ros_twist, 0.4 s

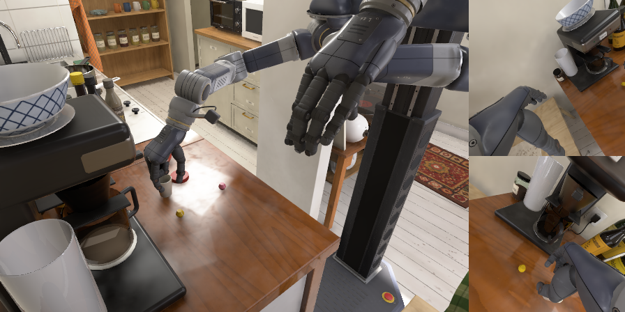R 649 -182 993, -1 8 -100, 100 8 0, 21, tips 15 22 124, 15 72 126, 7 44 70, -10 41 62, -22 39 56. L 563 165 1269, 0 0 -100, -100 0 0, 96, tips 15 12 123, 21 -106 124, 4 -106 125, -13 -107 122, -28 -104 102. Camera 881 381 1462, -51 -66 -56, -79 61 -1

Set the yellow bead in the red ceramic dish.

right_twist: {linear: {x: 0.011, y: 0.096, z: -0.035}, angular: {x: -0.17, y: -0.01, z: 0.00}}
right_gripper: {position: 0.021}
right_thumb: {thumb_x: 0.000, thumb_y: 0.000, thumb_z: 0.000}
right_index: {index_x: 0.000, index_y: 0.000, index_z: 0.000}
right_middle: {middle_x: 0.000, middle_y: -0.002, middle_z: 0.007}
right_ring: {ring_x: 0.000, ring_y: -0.001, ring_z: 0.007}
right_little: {little_x: 0.002, little_y: -0.001, little_z: 0.004}
left_twist: {linear: {x: 0.000, y: 0.001, z: 0.000}, angular: {x: 0.00, y: 0.00, z: 0.00}}
left_gripper: {position: 0.096}
left_thumb: {thumb_x: 0.000, thumb_y: 0.000, thumb_z: 0.000}
left_index: {index_x: 0.000, index_y: 0.000, index_z: 0.000}
left_middle: {middle_x: 0.000, middle_y: 0.000, middle_z: 0.000}
left_ring: {ring_x: 0.000, ring_y: 0.000, ring_z: 0.000}
left_little: {little_x: 0.000, little_y: 0.000, little_z: 0.000}
